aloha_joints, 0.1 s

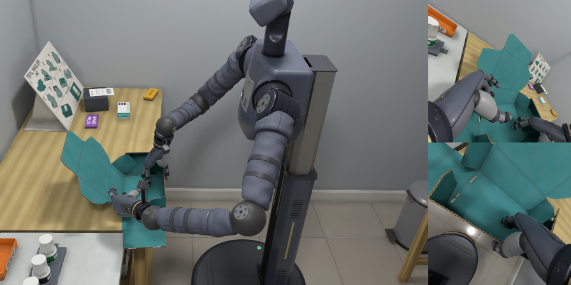R joints 33 17 -62 103 27 -97 61, 399 -17 841, -43 -2 -90, 90 4 -43, 54, tips 19 35 123, 21 106 124, 4 103 126, -13 106 121, -28 104 102. L joints 28 54 -59 90 159 -21 -20, 522 150 925, -4 -98 -22, -99 0 16, 46, tips 15 -3 125, 15 -85 126, 6 -44 74, -10 -40 66, -22 -39 59. Torso joints 772. Base. Camera 396 1326 1880, -11 -83 -54, -99 9 7
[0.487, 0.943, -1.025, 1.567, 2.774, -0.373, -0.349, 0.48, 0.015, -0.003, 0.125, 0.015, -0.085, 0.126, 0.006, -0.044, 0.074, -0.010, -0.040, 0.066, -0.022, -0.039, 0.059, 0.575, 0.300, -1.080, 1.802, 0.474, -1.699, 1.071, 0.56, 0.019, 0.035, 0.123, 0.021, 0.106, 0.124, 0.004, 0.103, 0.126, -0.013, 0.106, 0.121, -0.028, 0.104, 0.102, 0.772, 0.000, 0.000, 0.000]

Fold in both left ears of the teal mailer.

[0.353, 0.828, -0.861, 1.488, 2.753, -0.415, -0.351, 0.38, 0.015, -0.014, 0.125, 0.015, -0.077, 0.126, 0.006, -0.044, 0.073, -0.010, -0.040, 0.065, -0.021, -0.039, 0.058, 0.573, 0.296, -1.075, 1.774, 0.500, -1.693, 1.056, 0.61, 0.020, 0.037, 0.123, 0.021, 0.106, 0.124, 0.004, 0.113, 0.125, -0.013, 0.106, 0.121, -0.028, 0.104, 0.102, 0.771, 0.000, 0.000, 0.000]
